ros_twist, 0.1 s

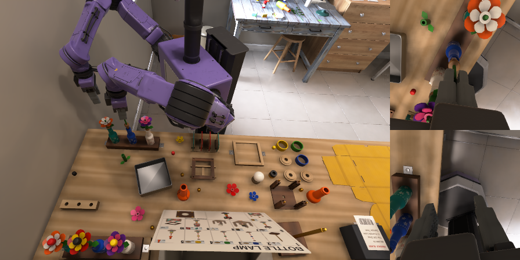R 445 -157 203, 0 0 -100, -20 -98 0, 48. L 372 24 227, 10 -2 -99, -20 -98 0, 5. Base. Camera 382 580 833, -32 -49 -81, -87 48 5

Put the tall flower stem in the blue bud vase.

right_twist: {linear: {x: 0.000, y: 0.000, z: 0.000}, angular: {x: 0.00, y: 0.00, z: 0.00}}
right_gripper: {position: 0.048}
left_twist: {linear: {x: 0.003, y: -0.002, z: -0.057}, angular: {x: 0.00, y: 0.00, z: 0.00}}
left_gripper: {position: 0.000}
cmd_vel: {linear: {x: 0.000, y: 0.000}, angular: {z: 0.00}}
